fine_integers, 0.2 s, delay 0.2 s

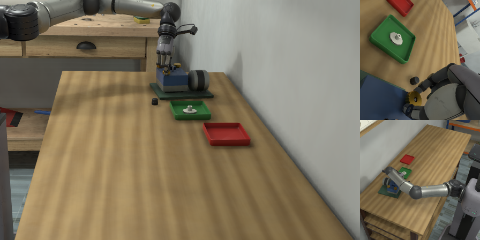R 101 -620 88, 1 0 -100, -98 19 -1, 9, tips 13 24 104, 13 55 105, 5 37 57, -8 34 51. Base. Camera -1640 -605 549, 94 -4 -34, -2 -100 4
10148,-61994,8774,-19931,24175,-105,937,1310,2386,10415,1312,5502,10516,549,3663,5731,-847,3386,5112,0,0,0

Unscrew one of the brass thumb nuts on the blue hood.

10169,-61956,8884,-28670,12781,-84,0,1452,3968,9881,1551,3832,9927,549,3663,5395,-847,3384,4956,4,11,1
